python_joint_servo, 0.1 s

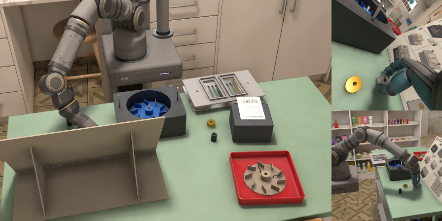R joints 35 47 0 73 43 61 -104, 534 -201 800, 0 0 -100, 69 72 0, 25, tips 13 19 104, 20 57 105, 5 58 105. Torso joints 443. Base. Camera 1562 -182 1748, -75 16 -64, 21 98 0
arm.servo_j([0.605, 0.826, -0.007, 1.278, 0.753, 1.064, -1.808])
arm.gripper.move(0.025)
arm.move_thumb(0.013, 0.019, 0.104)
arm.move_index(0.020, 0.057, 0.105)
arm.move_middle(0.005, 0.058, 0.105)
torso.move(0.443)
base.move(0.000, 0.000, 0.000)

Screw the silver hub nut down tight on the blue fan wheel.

arm.servo_j([0.588, 0.857, -0.010, 1.040, 0.660, 1.387, -1.876])
arm.gripper.move(0.011)
arm.move_thumb(0.014, 0.034, 0.100)
arm.move_index(0.019, 0.049, 0.103)
arm.move_middle(0.005, 0.050, 0.103)
